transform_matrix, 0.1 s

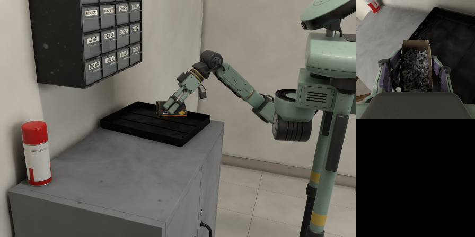R 680 -36 101, 52 51 -68, 49 -84 -25, 72. Camera 248 1203 558, 28 -89 -36, -95 -31 3
matrix: 0.699 0.487 0.523 0.680 0.200 -0.836 0.510 -0.036 0.686 -0.252 -0.682 0.101; gripper: 0.072

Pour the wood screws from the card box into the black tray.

matrix: 0.724 0.493 0.483 0.688 0.172 -0.807 0.566 -0.067 0.668 -0.327 -0.669 0.100; gripper: 0.060
